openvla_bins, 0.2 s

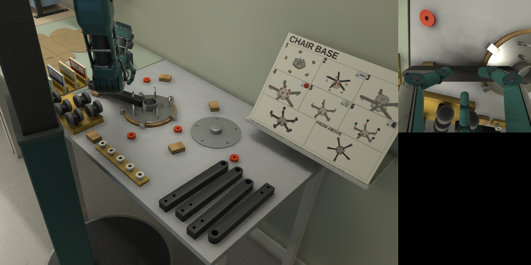R -322 -207 1501, -5 79 61, 53 54 -66, 58, tips 0 -37 152, 32 19 153, -32 19 152. Base. Camera 1640, 4 -79 -61

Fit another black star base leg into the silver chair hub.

162 133 115 128 144 140 100 128 128 128 128 128 128 128 128 128 128 128 128
